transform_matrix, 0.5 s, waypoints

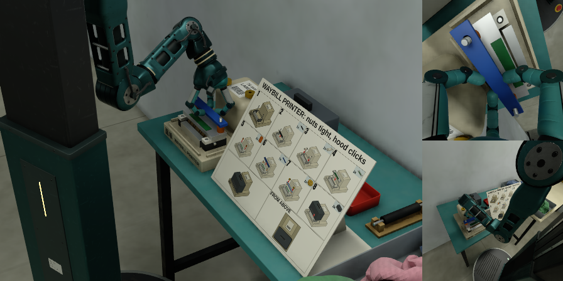R 360 -85 103, 0 0 -100, -11 99 0, 28, tips 0 -21 135, 22 13 136, -18 10 135. Base. Camera -843 -955 994, 68 49 -55, 59 -81 0
matrix: -0.994 -0.107 0.001 0.360 -0.107 0.994 -0.001 -0.085 -0.001 -0.001 -1.000 0.103; gripper: 0.028; thumb: 0.000 -0.021 0.135; index: 0.022 0.013 0.136; middle: -0.018 0.010 0.135
base: 0.000 0.000 0.000

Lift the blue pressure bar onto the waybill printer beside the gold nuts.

matrix: -0.994 -0.108 0.001 0.360 -0.108 0.994 0.000 -0.085 -0.001 -0.001 -1.000 0.128; gripper: 0.014; thumb: 0.000 -0.019 0.134; index: 0.013 0.008 0.132; middle: -0.014 0.008 0.133
